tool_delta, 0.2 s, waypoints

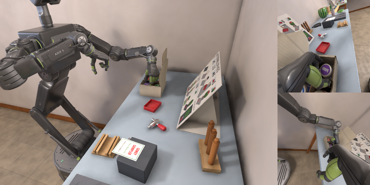R -226 355 857, -9 99 11, 77 0 63, 31, tips 16 15 124, 15 78 125, 7 44 75, -10 40 66, -22 40 59. L 32 515 963, -27 96 -8, -29 0 96, 32, tips 16 -14 124, 15 -78 125, 6 -44 67, -10 -40 59, -22 -40 54. Base. Camera 571, -3 51 86, 100 5 0

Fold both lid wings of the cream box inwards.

R500500500500500500499t500499500i500499500m500500499l501500500 L500500499500500500501t499500500i500500500m500500505r499500504l501500504
